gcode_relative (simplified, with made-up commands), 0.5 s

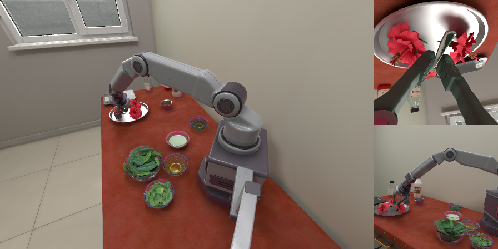R 622 -177 849, 39 -45 -81, 92 25 30, 5. Camera 30 380 1318, 28 -73 -62, -94 -35 0

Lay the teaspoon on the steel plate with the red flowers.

G91 G1 X15.6 Y-6.7 Z-47.8 A1.0 B-2.4 C-4.6 S2.2
